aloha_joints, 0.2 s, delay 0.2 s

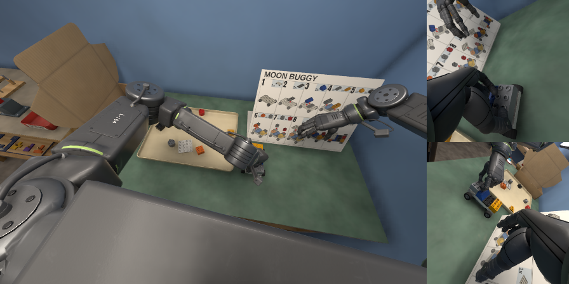R joints 92 62 -106 87 130 -67 -84, 489 -282 129, 0 0 -100, -11 99 0, 80, tips 13 -7 104, 18 85 106, 3 85 106, -11 86 102, -23 83 88. L joints 75 16 -106 119 34 -65 76, 353 -96 59, -7 -3 -100, -73 68 3, 17, tips 14 -19 91, 14 -58 92, 5 -38 53, -8 -36 48, -18 -34 44. Torso joints 722. Camera 120 14 577, 50 12 -86, 23 -97 0
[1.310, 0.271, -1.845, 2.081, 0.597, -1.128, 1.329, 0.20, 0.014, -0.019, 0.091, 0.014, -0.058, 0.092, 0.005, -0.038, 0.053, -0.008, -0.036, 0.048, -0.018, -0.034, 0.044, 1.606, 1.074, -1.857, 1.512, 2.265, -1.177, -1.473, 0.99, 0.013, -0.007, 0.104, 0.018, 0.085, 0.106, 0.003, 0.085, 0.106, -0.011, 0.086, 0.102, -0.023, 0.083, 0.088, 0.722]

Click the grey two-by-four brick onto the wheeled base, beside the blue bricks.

[1.300, 0.276, -1.850, 2.072, 0.587, -1.114, 1.324, 0.01, 0.015, -0.030, 0.087, 0.016, -0.046, 0.087, 0.005, -0.038, 0.053, -0.008, -0.036, 0.048, -0.018, -0.034, 0.044, 1.606, 1.074, -1.857, 1.512, 2.265, -1.177, -1.473, 0.99, 0.013, -0.007, 0.105, 0.018, 0.086, 0.105, 0.003, 0.086, 0.106, -0.011, 0.086, 0.102, -0.023, 0.085, 0.087, 0.722]
